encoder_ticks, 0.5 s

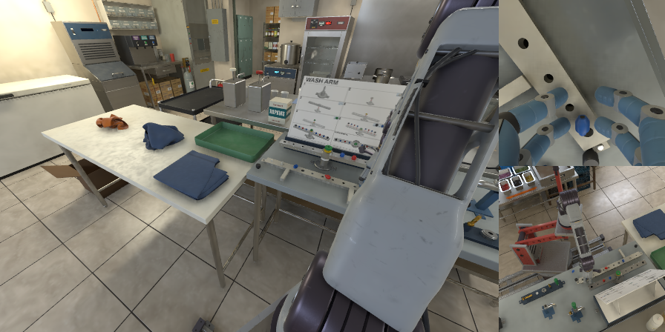R joints 68 35 102 -2 43 23, 487 -522 910, -2 -1 -100, 0 -100 1, 27, tips 18 -21 146, 18 22 147, -18 21 147, -18 -21 147. Torso joints 403. Base. Head -31 37. Camera 289 145 1388, 69 -41 -60, -52 -86 0
2823,2442,3213,2025,2537,2312,27,18,-21,146,18,22,147,-18,21,147,-18,-21,147,403,0,0,2048,1695,2467

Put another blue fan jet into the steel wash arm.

2823,2445,3215,2025,2532,2312,13,18,-15,146,18,13,146,-18,13,146,-18,-12,146,403,0,0,2048,1695,2467
